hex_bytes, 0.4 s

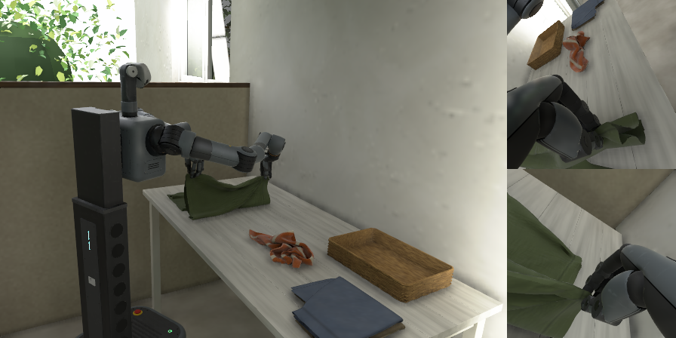R 86 597 2031, 0 100 -2, -28 2 96, 0, tips 17 42 123, 25 58 124, 6 56 125, -13 51 121. L -265 553 1854, -4 100 3, -75 -5 66, 0, tips 15 -34 123, 24 -48 124, 6 -48 125, -13 -48 121. Base. Camera 1548, 1 27 96, 100 -4 0

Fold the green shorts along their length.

801809802800800800FFF800800800800800800800800800800800800804805802800800800FFF800800800800800800800800800800800800800800800
